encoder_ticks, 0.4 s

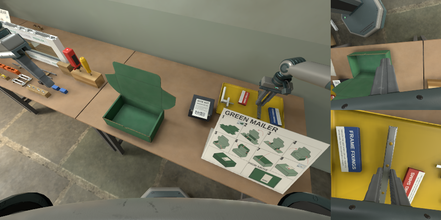R joints 71 56 -96 69 88 -65 34, 634 -535 52, 1 0 -100, 35 94 0, 17. L joints 80 71 -70 103 107 -98 11, 512 420 338, -12 -28 -95, 38 87 -31, 0. Torso joints 806. Base. Head 0 56. Camera 127 0 738, 55 0 -83, 0 -100 0
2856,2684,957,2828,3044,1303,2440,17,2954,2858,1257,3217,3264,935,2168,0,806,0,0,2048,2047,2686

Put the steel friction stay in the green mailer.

2983,2737,954,2923,3061,1179,2349,0,2954,2858,1257,3216,3264,934,2168,0,805,0,0,2048,2047,2685
